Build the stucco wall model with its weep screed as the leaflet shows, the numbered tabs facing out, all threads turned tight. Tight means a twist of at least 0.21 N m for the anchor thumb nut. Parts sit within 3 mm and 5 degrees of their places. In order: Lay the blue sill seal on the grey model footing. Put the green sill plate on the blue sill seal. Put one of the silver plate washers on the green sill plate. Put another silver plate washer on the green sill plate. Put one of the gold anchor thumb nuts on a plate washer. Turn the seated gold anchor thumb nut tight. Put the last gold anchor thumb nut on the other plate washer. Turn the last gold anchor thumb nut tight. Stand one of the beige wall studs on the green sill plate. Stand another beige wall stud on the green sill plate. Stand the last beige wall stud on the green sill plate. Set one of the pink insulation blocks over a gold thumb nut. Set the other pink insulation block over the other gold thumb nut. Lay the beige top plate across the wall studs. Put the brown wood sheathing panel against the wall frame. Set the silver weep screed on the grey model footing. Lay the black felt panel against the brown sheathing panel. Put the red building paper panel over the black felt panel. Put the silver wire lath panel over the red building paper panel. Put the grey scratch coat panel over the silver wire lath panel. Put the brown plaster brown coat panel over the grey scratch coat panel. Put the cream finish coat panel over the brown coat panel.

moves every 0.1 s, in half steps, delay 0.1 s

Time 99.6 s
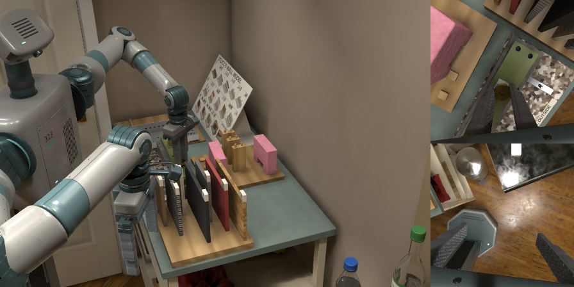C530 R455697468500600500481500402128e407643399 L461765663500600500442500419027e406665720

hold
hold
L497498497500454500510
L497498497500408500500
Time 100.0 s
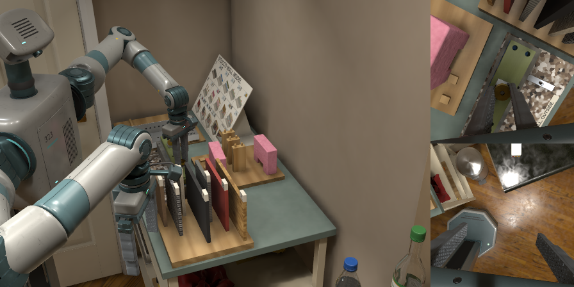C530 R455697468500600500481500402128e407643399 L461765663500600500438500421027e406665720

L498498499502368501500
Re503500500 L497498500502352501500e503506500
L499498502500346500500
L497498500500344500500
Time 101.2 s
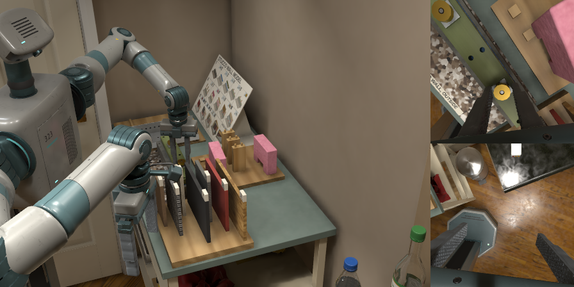C530 R455697468500600500481500402128e407643399 L461765663500600500600500495037e406666720

L498498499500346500500e501504498
L498498499500346500500
L498498499500344500500
L498498499500344500500
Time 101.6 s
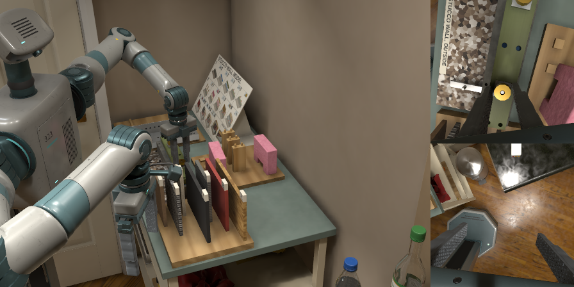C530 R455697468500600500481500402128e407643399 L461765663500600500572500570037e406666720

L498498499500344500500
L498498499500344500500e501504498
L497498500500344500500
L497498500501344498500
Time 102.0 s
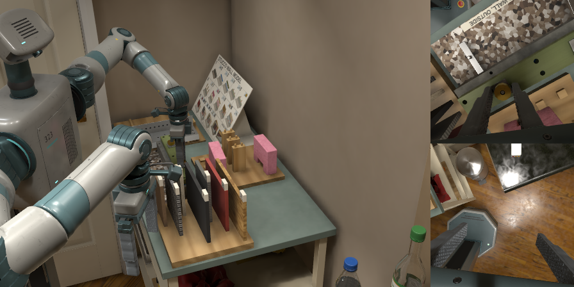C530 R455697468500600500481500402128e407643399 L461765663500600500497500600037e406666720

L497498500501344498500
L498498499501344498500
Re503500500 L498498499500344500500e503506500
L498498499500344500500
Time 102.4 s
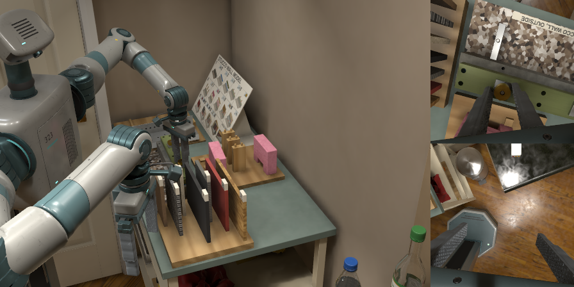C530 R455697468500600500481500402128e407643399 L461765663500600500425500566037e406667720

L498498499500344500500
L497498500500352500500
L496500499500390500500
L497498500500442500463
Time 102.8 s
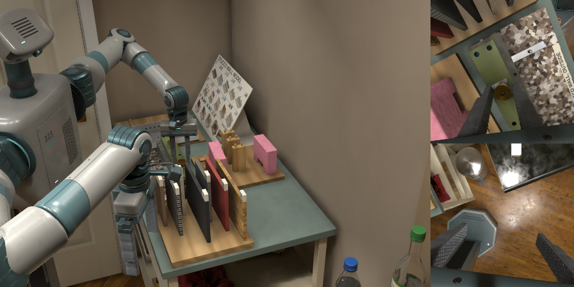C530 R455697468500600500481500402128e407643399 L461765663500600500400500490037e406667720

L498498499500518500500
L498498499500582500500
L498498499500626500500
L498498499500646500500e501502498
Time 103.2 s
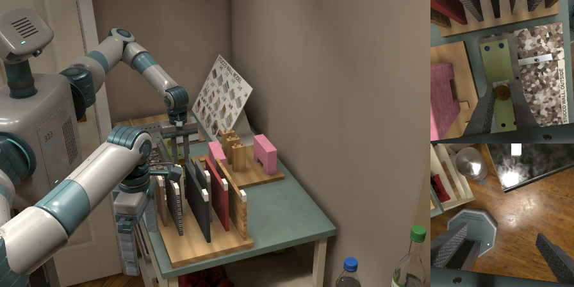C530 R455697468500600500481500402128e407643399 L461765663500600500402500480028e406667720

L498498499500652500500
L498498499500654500500
L498498499500656500500
L498498499500656500500
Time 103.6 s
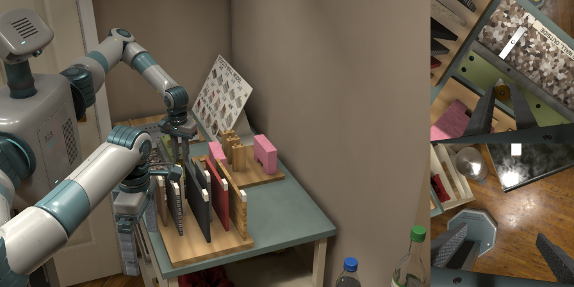C530 R455697468500600500481500402128e407643399 L461765663500600500416500554028e406667720

L498498499500656500500
L498498499500656500500e503500497
L498498499500656500500
L498498499500656500500
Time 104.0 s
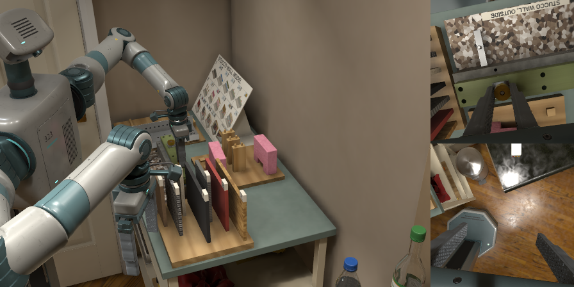C530 R455697468500600500481500402128e407643399 L461765663500600500482500598028e406666720

L498498499500656500500
L498498499500656500500
L498498499500656500500e503502497
L498498499500656500500
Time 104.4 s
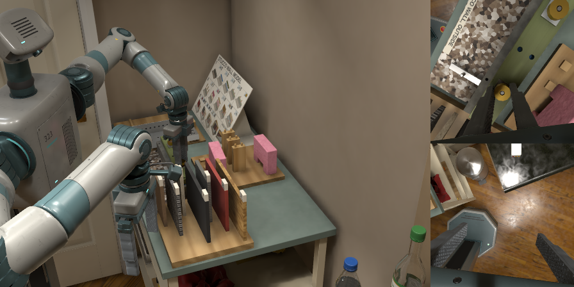C530 R455697468500600500481500402128e407643399 L461765663500600500560500580028e406666720

L498498499500656500500
L497498497500656500500
L497498497500656500500
L497498497500656500500
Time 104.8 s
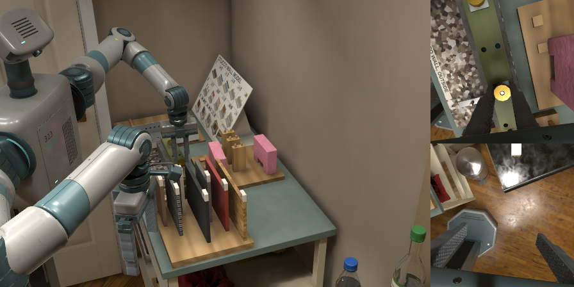C530 R455697468500600500481500402128e407643399 L461765663500600500599500510028e406666720

L497498497500656500500e501502498
L497498497500656500500
L497498497500656500500
L497498497500656500500
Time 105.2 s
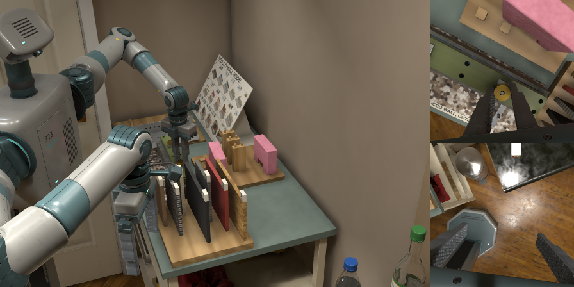C530 R455697468500600500481500402128e407643399 L461765663500600500575500434028e407666720

L497498497500656500500
L497498497500656500500
L497498497500656500500
L497498497500648500500
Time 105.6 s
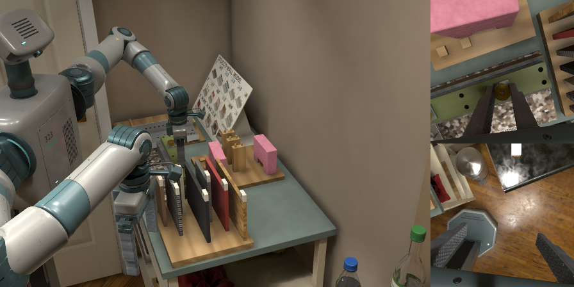C530 R455697468500600500481500402128e407643399 L461765663500600500503500400028e407666720

Re503500500 L497498497500610500500e503506500
L497498497500566500500
hold
hold
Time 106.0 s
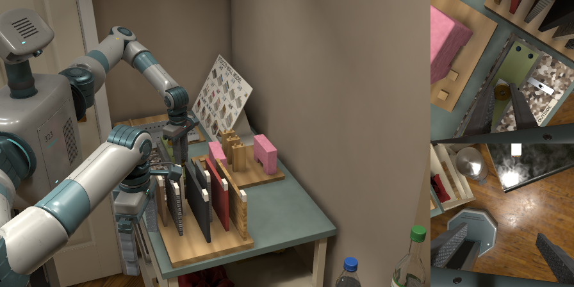C530 R455697468500600500481500402128e407643399 L461765663500600500442500419028e407666720

hold
hold
L497498497500454500510
L497498497500410500509
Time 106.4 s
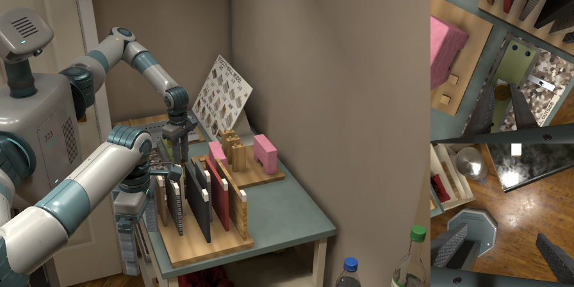C530 R455697468500600500481500402128e407643399 L461765663500600500438500422028e407666720

L497498497500370500500
L497498500500354500500
L499498502500350500500
L499498502500348500500
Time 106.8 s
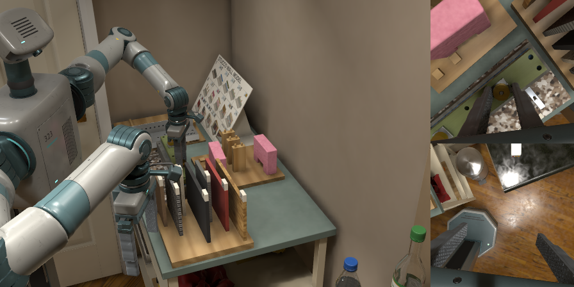C530 R455697468500600500481500402128e407643399 L461765662500600500487500401037e407666720

L497498500500348500500
L498498499500348500500e498504499
L498498499500348500500
L498498499500348500500
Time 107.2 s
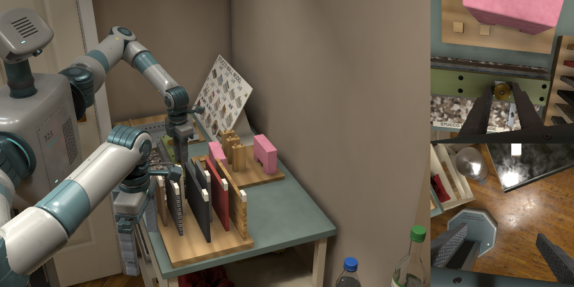C530 R455697468500600500481500402128e407643399 L461765663500600500569500428037e407666720

L497498500500346500500
L497498500501346498500
L497498500501346498500
L498498499501348498500e500506500
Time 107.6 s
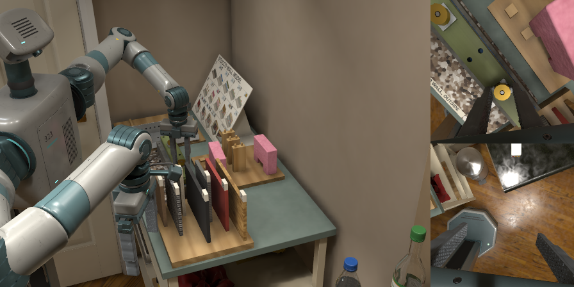C530 R455697468500600500481500402128e407643399 L461765663500600500600500491037e407666720

Re503498503 L498498499500348500500
L498498499500348500500e498506499
L498498499500348500500
L498500499500348500500
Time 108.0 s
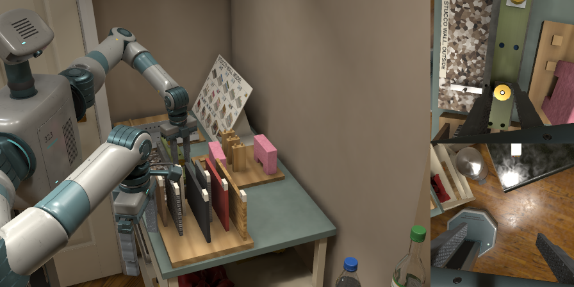C530 R455697468500600500481500402128e407643399 L461765663500600500576500565037e407666720

L498498499501348498500
L497498500501348498500
L497498500501348498500
L497498500500348500500e498504499
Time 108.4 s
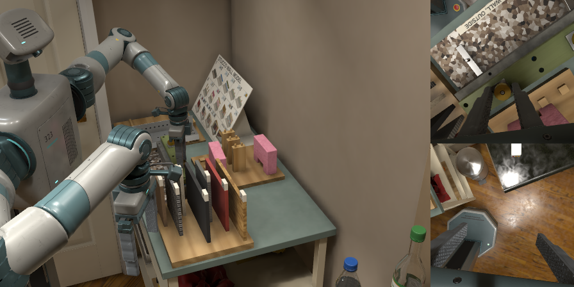C530 R455697468500600500481500402128e407643399 L461765663500600500506500600037e407667720

L498498499500348500500
L498498499500346500500
L498498499500346500500
L498498499501354498500
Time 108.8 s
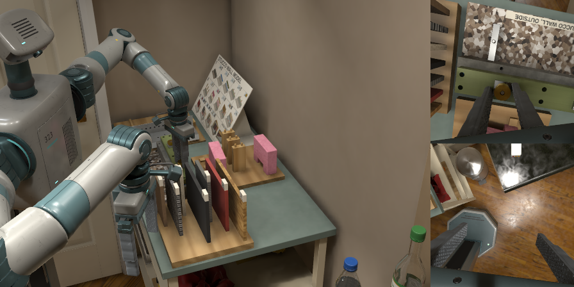C530 R455697468500600500481500402128e407643399 L461765663500600500432500573037e406667720

L498498499500392500500
L496498499500444500463
L497498500500516500500
L497498500500576500500e501504498
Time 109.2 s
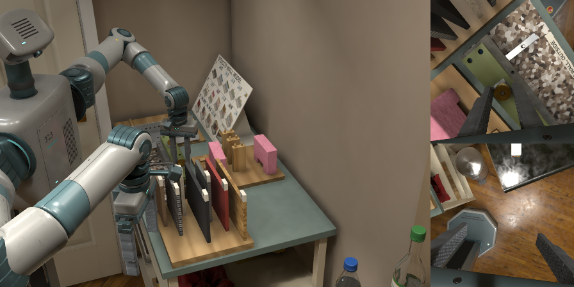C530 R455697468500600500481500402128e407643399 L461765663500600500402500518037e406667720

L498498499500618500500
L498498499500638500500
L498498499500646500500
L498498499500648500500
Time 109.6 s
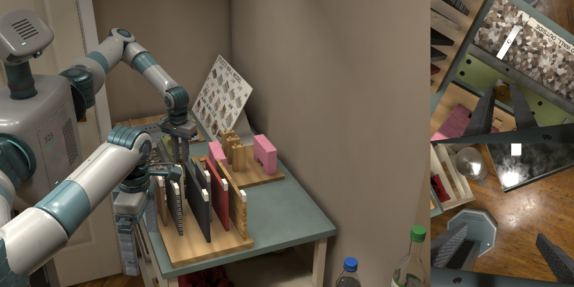C530 R455697468500600500481500402128e407644399 L461765663499600500421499561028e406667720

L498500499500648500500
L498500499500648500500
Re503500500 L498500499500648500500e500504500
L498500499500648500500
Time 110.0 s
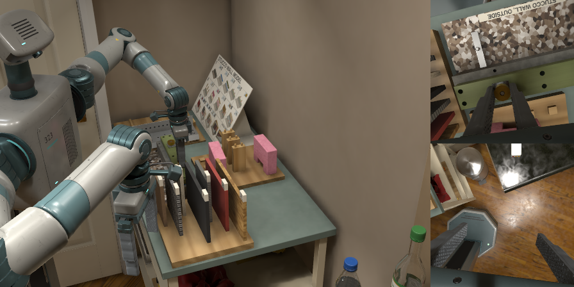C530 R455697468500600500481500402128e407644399 L461765663500600501486499599028e407666720

L498500499500648500500
L498500499500652500500
L500500497499650502500
L500500497499648502500
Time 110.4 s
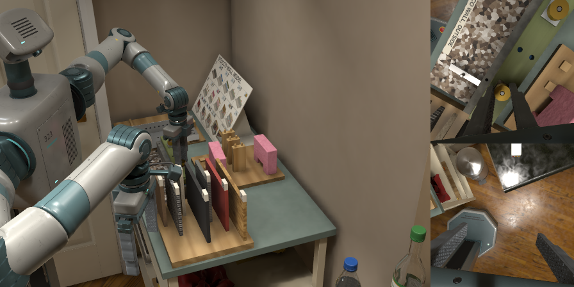C530 R455697468500600500481500402128e407644399 L461765663500600501560499580028e406667720

L498500496499648502500
L498500496499648502500
L498500496499648502500
L498500496499648502500e498502499
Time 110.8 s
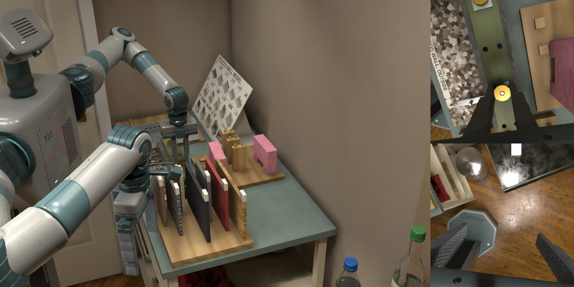C530 R455697468500600500481500402128e407644399 L461765663500600501599500515028e407666720

L497500497499648502500
L497500497499648502500
L497500497500648500500
L497500497500648500500
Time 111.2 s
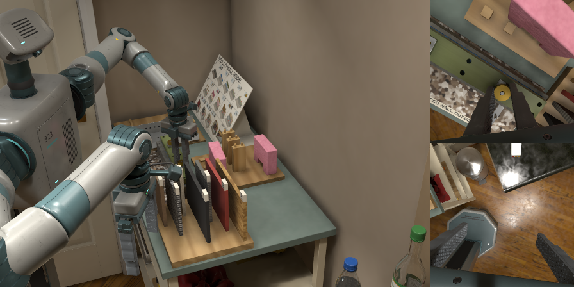C530 R455697468500600500481500402128e407644399 L461765663500600500580500441028e406666720

L497500497500648500500
L497500497500648500500
L497500497500648500500
Re502498501 L497500497500642500500e504504498
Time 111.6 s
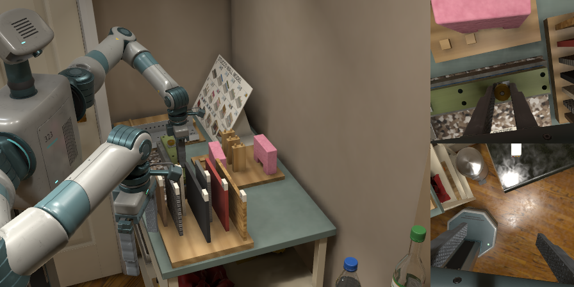C530 R455697468500600500481500402128e407644399 L461765663500600500516500401028e407666720

L497500497500608500500
hold
hold
hold
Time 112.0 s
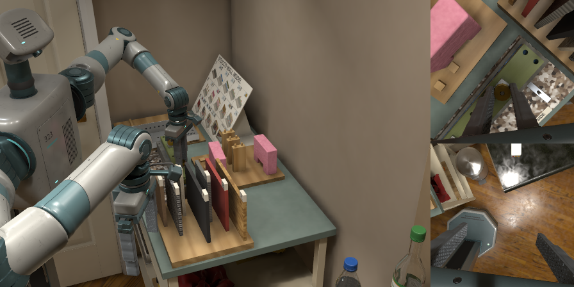C530 R455697468500600500481500402128e407643399 L461765663500600500456500410029e407666720

hold
hold
L497498497500502500510
L497498497500502500508
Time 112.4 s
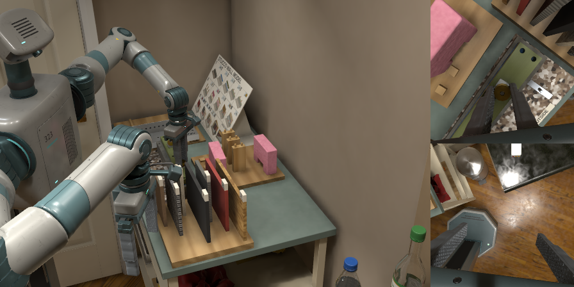C530 R455697468500600500481500402128e407643399 L461765663500600500453500412028e407666720

hold
hold
L497498500500494500500
L497498500500456500500
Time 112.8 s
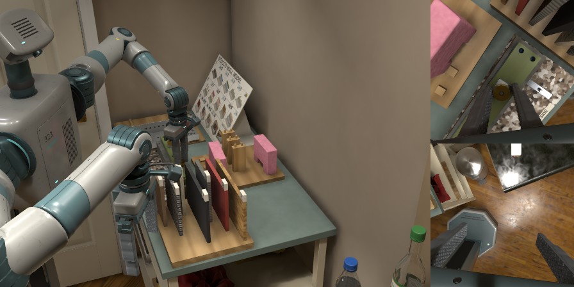C530 R455697468500600500481500402128e407643399 L461765662500600500452500412036e407666720

L499498502500414500500
L500498500500378500500
L498498499500368500500
L498500499500398500500
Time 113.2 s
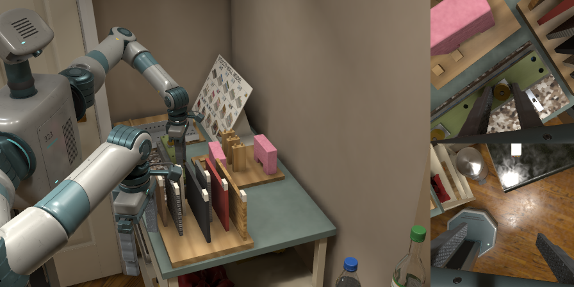C530 R455697468500600500481500402128e407643399 L461765663500600500492500400036e407666720

L497498500500438500500
L497498500
hold
hold
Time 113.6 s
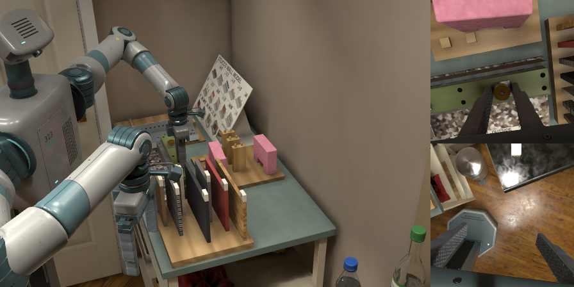C530 R455697468500600500481500402128e407643399 L461765663500600500528500404036e407666720

L498498499500500500463
hold
hold
hold
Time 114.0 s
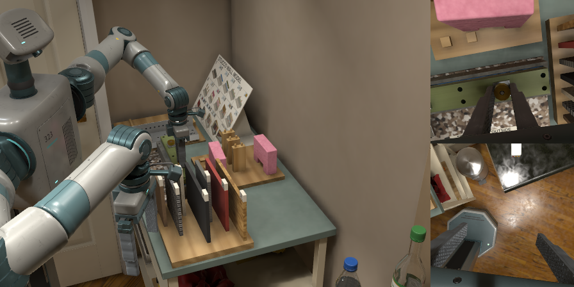C530 R455697468500600500481500402128e407643399 L461765663500600500528500404028e407666720

L498498499500504500500
L498498499500528500500
L498498499500554500500
L498498499500578500500
L498498499500584500500
